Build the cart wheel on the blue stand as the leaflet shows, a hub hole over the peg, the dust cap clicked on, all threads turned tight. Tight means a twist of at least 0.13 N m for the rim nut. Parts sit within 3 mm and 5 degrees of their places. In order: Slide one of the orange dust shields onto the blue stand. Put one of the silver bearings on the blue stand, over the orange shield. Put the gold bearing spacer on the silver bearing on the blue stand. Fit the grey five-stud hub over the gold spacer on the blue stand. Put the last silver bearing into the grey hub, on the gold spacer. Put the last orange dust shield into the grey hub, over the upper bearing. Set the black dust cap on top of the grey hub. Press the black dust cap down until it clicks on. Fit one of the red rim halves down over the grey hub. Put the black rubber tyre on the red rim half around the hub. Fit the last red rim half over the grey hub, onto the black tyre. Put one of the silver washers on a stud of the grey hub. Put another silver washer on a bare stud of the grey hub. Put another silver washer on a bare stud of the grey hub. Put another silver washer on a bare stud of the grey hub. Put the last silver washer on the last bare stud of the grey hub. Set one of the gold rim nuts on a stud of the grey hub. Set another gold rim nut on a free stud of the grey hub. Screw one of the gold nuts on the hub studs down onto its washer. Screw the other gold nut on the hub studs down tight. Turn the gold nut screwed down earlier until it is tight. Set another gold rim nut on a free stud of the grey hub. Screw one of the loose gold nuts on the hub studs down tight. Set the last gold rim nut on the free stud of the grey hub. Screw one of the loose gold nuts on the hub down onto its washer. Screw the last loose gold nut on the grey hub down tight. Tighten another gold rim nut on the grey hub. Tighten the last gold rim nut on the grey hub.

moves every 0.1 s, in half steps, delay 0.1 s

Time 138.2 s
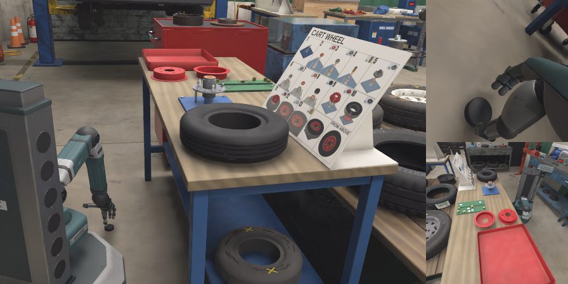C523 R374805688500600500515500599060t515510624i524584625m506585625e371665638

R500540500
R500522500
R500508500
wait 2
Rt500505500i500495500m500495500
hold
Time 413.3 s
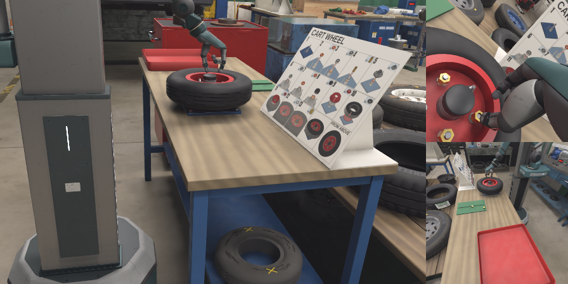C523 R502576601500600497599500513016t515525625i516568626m506543574e423452591

R537478600503484500500
R539490607504484501500
R538500608504486501500
R538506608504486501500
R537512607504488501500
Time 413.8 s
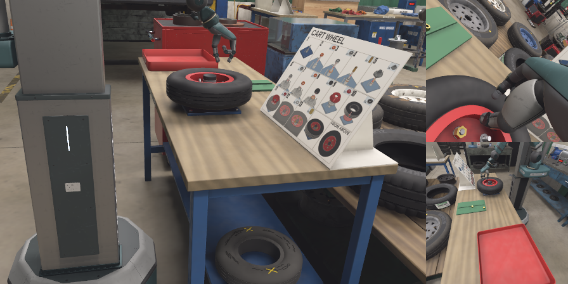C523 R512572629499600500596501527016t515525625i516569626m506544574e427456601

R537518607506488499500
R538522606506490499500
R536524604504490501500
R537528603504490501500
R536532602504492501500
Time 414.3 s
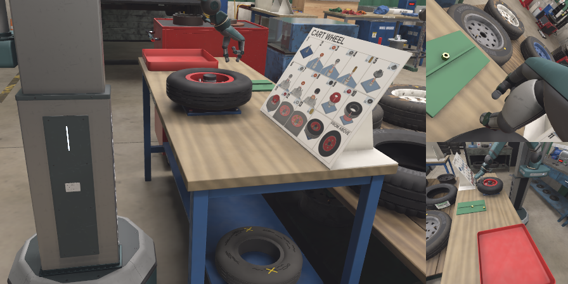C523 R522578655498600503593501536016t515525625i516569626m506544574e437468613

R534538600506492499500
R534542600504492498500
R534546597504494501500
R535548593504494501500
R532550588
